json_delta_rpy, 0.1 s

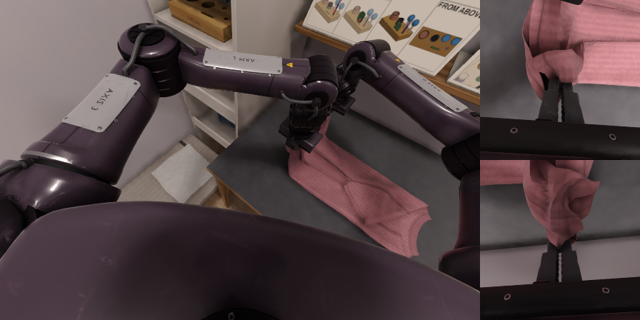R 657 -233 175, 46 -29 -84, 53 85 0, 4. L 461 -108 174, 22 -14 -97, -52 -85 0, 4. Base. Head 11 62. Camera 122 14 658, 46 9 -89, 20 -98 0

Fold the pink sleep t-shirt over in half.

{"right": {"position": {"x": -0.5, "y": 0.7, "z": 0.6}}, "left": {"position": {"x": -0.1, "y": 0.3, "z": 0.1}, "grip": 0.03}, "base": {"forward": -6.8, "left": -10.5, "turn_left": 0.0}}
